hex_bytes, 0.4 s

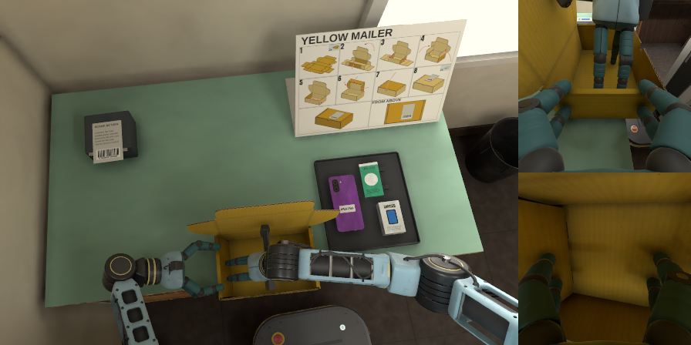R 8 1071 110, -24 97 5, 96 23 13, 112, tips 19 -66 131, 19 66 131, -19 65 132, -19 -65 132. L -92 1038 107, 91 40 10, 10 0 -99, 78, tips 19 47 131, 19 -47 131, -19 -52 130, -19 51 131. Base. Camera 1104, 1 95 32, 100 -1 0

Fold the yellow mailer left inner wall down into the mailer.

7FF8327F88008008000008008008008008008008008008008007EF7F57FC7F97FA8008008004BE80080080080080080080083D8038007D07FB801804802
